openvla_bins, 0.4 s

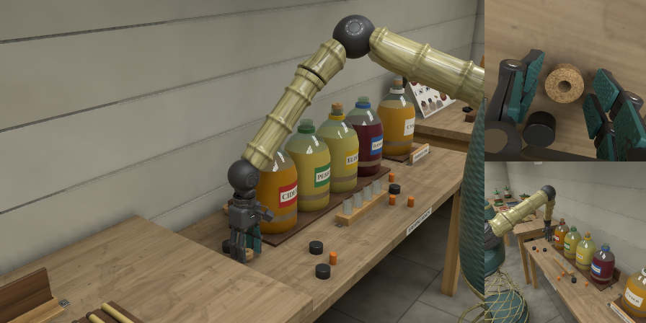R 11 252 1383, 3 93 36, -67 29 -69, 55. Base. Camera 770, -3 -93 -36

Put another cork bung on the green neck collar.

128 128 128 128 128 128 62 128 128 128
